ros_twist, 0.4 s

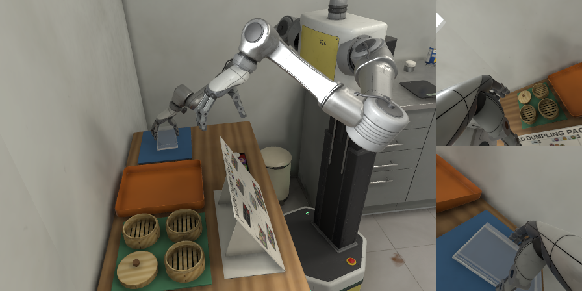R 658 -435 906, 0 0 -100, 97 -23 0, 92, tips 10 -2 134, 25 107 136, 7 104 135, -11 103 131. L 625 255 1329, 0 0 -100, -100 0 0, 104, tips 9 10 133, 25 -112 135, 7 -113 135, -11 -113 131. Base. Camera 921 1012 1769, -29 -79 -55, -92 38 -6

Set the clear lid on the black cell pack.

right_twist: {linear: {x: -0.084, y: 0.132, z: 0.117}, angular: {x: 0.00, y: -0.01, z: -0.02}}
right_gripper: {position: 0.077}
right_thumb: {thumb_x: -0.004, thumb_y: -0.002, thumb_z: -0.003}
right_index: {index_x: 0.000, index_y: 0.000, index_z: 0.000}
right_middle: {middle_x: 0.000, middle_y: 0.000, middle_z: 0.000}
right_ring: {ring_x: 0.000, ring_y: 0.003, ring_z: -0.001}
left_twist: {linear: {x: -0.001, y: 0.000, z: 0.001}, angular: {x: 0.00, y: 0.00, z: 0.00}}
left_gripper: {position: 0.104}
left_thumb: {thumb_x: 0.000, thumb_y: 0.000, thumb_z: 0.000}
left_index: {index_x: 0.000, index_y: 0.000, index_z: 0.000}
left_middle: {middle_x: 0.000, middle_y: 0.000, middle_z: 0.000}
left_ring: {ring_x: 0.000, ring_y: 0.000, ring_z: 0.000}
cmd_vel: {linear: {x: 0.000, y: 0.000}, angular: {z: 0.000}}
